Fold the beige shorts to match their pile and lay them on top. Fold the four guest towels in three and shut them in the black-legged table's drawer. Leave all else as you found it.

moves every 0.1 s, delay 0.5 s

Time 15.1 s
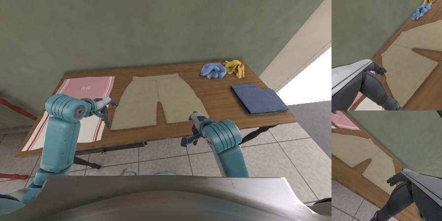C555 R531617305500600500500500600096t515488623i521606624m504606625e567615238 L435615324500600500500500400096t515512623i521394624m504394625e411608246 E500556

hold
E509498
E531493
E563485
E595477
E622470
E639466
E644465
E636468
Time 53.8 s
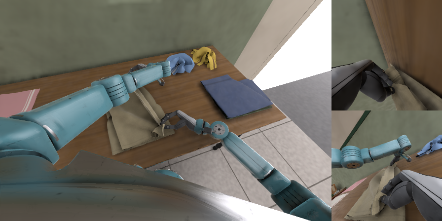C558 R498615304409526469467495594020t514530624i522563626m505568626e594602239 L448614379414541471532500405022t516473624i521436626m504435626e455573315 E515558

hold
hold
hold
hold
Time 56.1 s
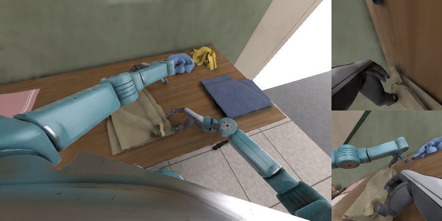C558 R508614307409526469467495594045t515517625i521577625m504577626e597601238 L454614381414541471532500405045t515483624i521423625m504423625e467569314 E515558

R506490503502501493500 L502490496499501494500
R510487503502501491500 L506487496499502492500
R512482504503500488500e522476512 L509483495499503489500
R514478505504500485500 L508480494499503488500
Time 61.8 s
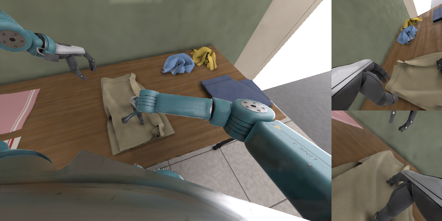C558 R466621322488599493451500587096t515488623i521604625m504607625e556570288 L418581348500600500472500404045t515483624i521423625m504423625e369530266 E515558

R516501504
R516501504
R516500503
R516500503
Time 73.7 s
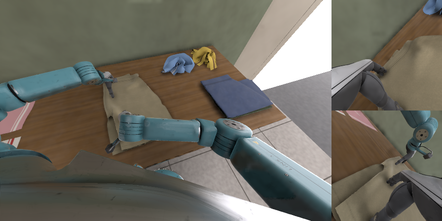C558 R459622303499600501445499583096t516489623i521604625m504606625e547582279 L423622365500600502523502403096t515512623i521394624m504394625e380559286 E515558

hold
Rm500499501 L499501500
R497500499 L496501499
R495500499t500500499 L494501498
R494501498 L492501498m499501500
R494501498t501500500 L492501498t501500500
R494500498t500500501 L492501498499499500500
R494500498m501500500 L492501498
R495501498 L492501498
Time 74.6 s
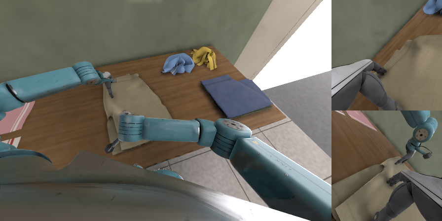C558 R458622303499600501445499583096t515488623i521604625m504606626e546582279 L421622364500600502523502403096t515512623i521394624m505393625e379559286 E515558

R495501498m501501499 L492501498m498500500
R494500498 L492501498t499500500
R494500499 L492501498
R494500499 L492500498
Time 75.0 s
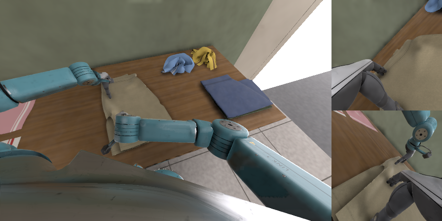C558 R456622302499600501445499583096t515487623i521604625m504605626e543582279 L418622364500600502524502403096t516513623i521394624m505394625e378557284 E515558

R494500498 L492500498
R494500498 L492501499m499500501
R496501499 L493501499
R498501500 Lt500499500
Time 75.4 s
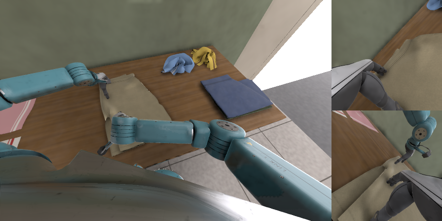C558 R454622301499600501445499583096t515488623i521604625m504606625e541582278 L415622363499600502524502403096t516513623i521394624m504394625e377555282 E515558

R499500500
Rm500500501 L499501500
hold
hold
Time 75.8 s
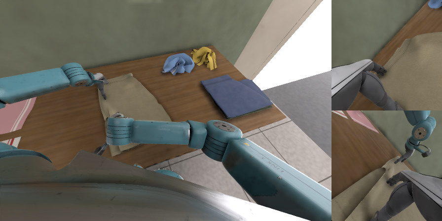C558 R452622301499600501445499583096t515488623i521604625m504606625e539582278 L412622362500600501524502403096t515513623i521394624m504394626e375553281 E515558

Lm500500499
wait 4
Rm499500499
hold
R500496500t500504501i500495500m500495499 L500496500t499489502i500504501m500506500
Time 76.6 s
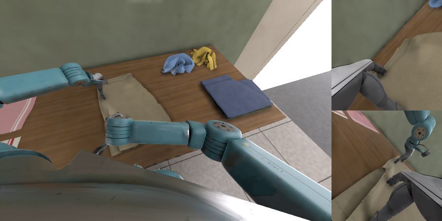C558 R452622301499600501445499583096t515488623i521604625m504606625e539582278 L412622362500600501524501403096t516512623i521394624m504394625e375553281 E515558

R502485501t500509501i500490500m500490500 L502486499499500500500t499484502i500510502m500511501
R504475501t500511501i500489500m500487500 L503476498t500490501i500512501m500513500
R505471501t500512501i500493499m500488501 L504471497t500495500i500512500m500512500
R511475504500501500500t500505500m500494500e507489510 L509474497500501500500t500497500i500503500m500505500
R527482511500506500500t500504500i500497500m500496500e522485515 L524482498500503500500i500503500m500503500
R543490517500510499500t500503500i500497500m500499500e536484517 L537489498500506500500t500487500i500506500m500503500
R550492519500511500500t501519500i500487500m500493500e542483515 L543492498499507500500t500499500i500499500m500501500
R550493519500511500500t500501500i500499500m500499500e542483512 L542493498499507500500i500500499
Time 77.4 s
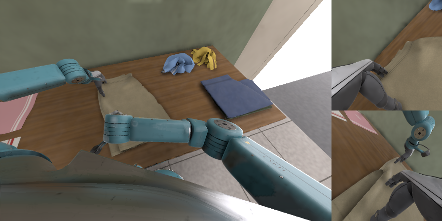C558 R453615301499600501445499583081t515498624i521592626m504595625e539579279 L413615361499600501524501403078t515499624i521406626m504406625e374549280 E515558

R549492519500512500500i500503500e541481509 L541493498500506500500i500499500
R549492519499512499500i500506500e539485504 L542493497500506500500
R549492519499511499500e537491499 L542492497500507500500
R549493519499511499500e537495496 L542492497500507500500
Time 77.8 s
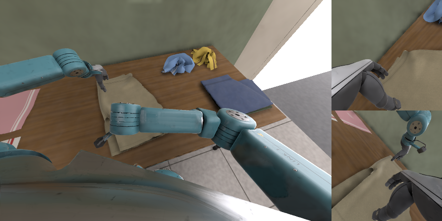C558 R466608306500600501453499588071t515504625i521589625m504590625e552573286 L424608360500600501518501402065t515492625i521412626m504411625e377553284 E515558

R549493519500512500500e536496494 L542493497499507500500
R549493519500512500500e535495492 L542493497499507500500
R549492519500511499500 L542492498500507500500
R549492519500511499500 L542492498500506499500
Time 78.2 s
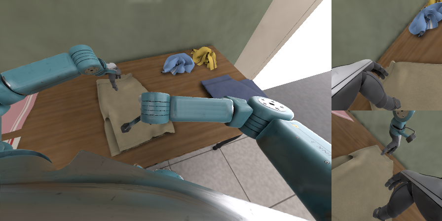C558 R486604314500600501468499595069t515505625i521589626m504589625e570567288 L441605359500600500509500400070t515496625i521411626m504411625e385560293 E515558

R549493519500511500500 L541493497500506499500
R549492519500512500500 L541493497500507500500e530503519
R549492518500512500500 L542492497500507500500e531501519
R549492519500511499500 L542492497500507500500e533501517
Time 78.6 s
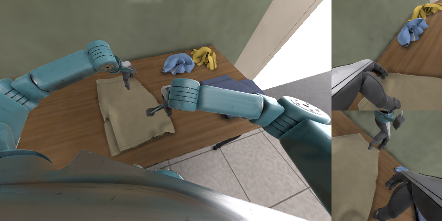C558 R507601322500600501485499599070t515504625i521589626m504589625e585565285 L459601358499600500499500400070t515496624i521411626m504411625e395565302 E515558

R549493519500511499500 L542493498500507500500e534501515
R549492519500512500500 L541492498500506500500
R549493519500512500500 L541492497500506500500
R542493516500510500500e515491491 L535493497500506500500
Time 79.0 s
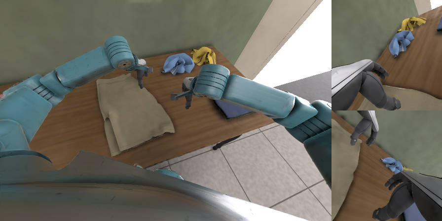C558 R528598330500600501501499600070t515504625i521589626m504589625e597562279 L476598357500600500489500401070t515496624i521411626m504411625e408567310 E515558

R523496508 L520497498
L506499500
R500500500 L499500500500500499500
hold
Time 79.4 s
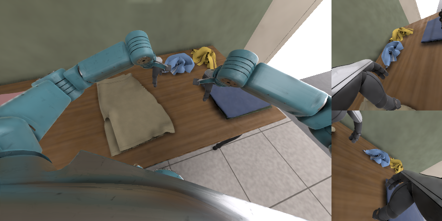C558 R548595339500600500518500598070t515504625i521589626m504589625e606559274 L494595356499600499480499402070t515496624i521411626m504411625e423567316 E515558

L500500500
hold
B500500502
B498500510
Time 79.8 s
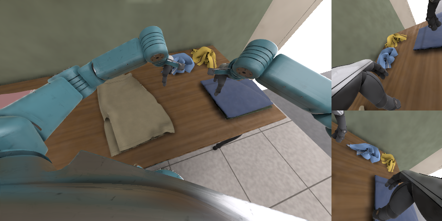C558 R557593342500600500524500597070t515504625i521589626m504589625e608557273 L501593356499600499476499403070t515496624i521411626m504411625e427567317 E515558

B496499522
B494498536
R499500500 B492498548
B491497557
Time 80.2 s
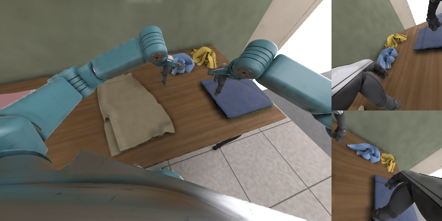C558 R557593342500600500524500597070t515504625i521589626m504589625e608558273 L501593356500600499476499403070t515496624i521411626m504411625e427567317 E515558

B489497565
B488496571
B488496574
B488496574
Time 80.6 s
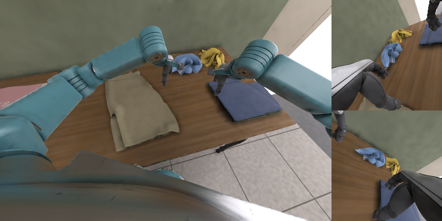C558 R557593342500600500524500597070t515504625i521589626m504589625e608558273 L501593356500600499476499403070t515496624i521411626m504411625e427567317 E515558

B488496572
B489497568
B490497561
B492497552
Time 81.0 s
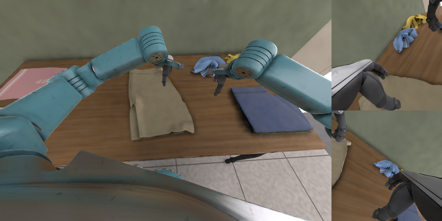C558 R557593342500600500524500597070t515504625i521589626m504589625e608558273 L501593356500600499476499403070t515496624i521411626m504411625e427567317 E515558

B494498541
B495499529
B497499516
hold
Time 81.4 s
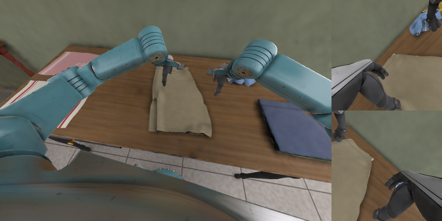C558 R557593342500600500524500597070t515504625i521589626m504589625e608558273 L501593356500600499476499403070t515496624i521411626m504411625e427567317 E515558

hold
hold
hold
L500500500
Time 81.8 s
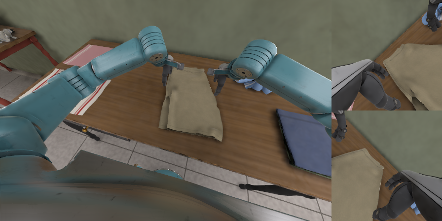C558 R557593342500600500524500597070t515504625i521589626m504589625e608558273 L501593356500600499476499403070t515496624i521411626m504411625e427567317 E515558

hold
hold
hold
R503510502 L508509500
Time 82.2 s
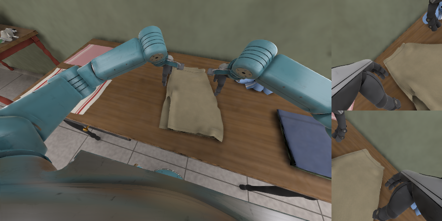C558 R557593342500600500524500597070t515504625i521589626m504589625e608558273 L501593356500600499476499403070t515496624i521411626m504411625e427567317 E515558

R507519504 L517519500501499500500
R509524504500499500500 L521524500
R508523504501499500500 L521524500
R508524504501499500500 L520524500501499499500
R508523505 L519523500
R506521503 L512520500
